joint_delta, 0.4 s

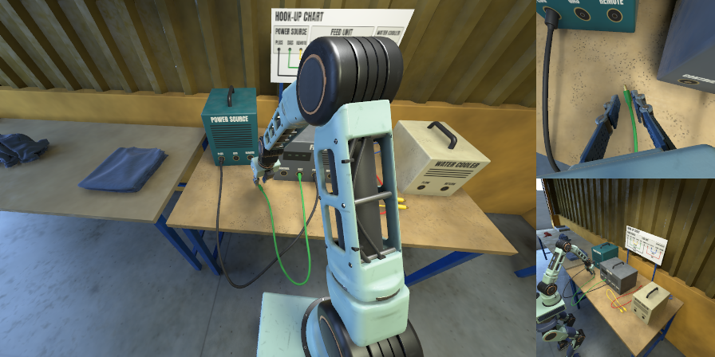R joints -19 33 4 110 2 16 -10, 548 231 68, 32 19 -93, 51 -86 0, 28. Torso joints 345. Base. Camera 0 143 662, 69 7 -72, 10 -100 0

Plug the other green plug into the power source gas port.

R502513501498500488498500
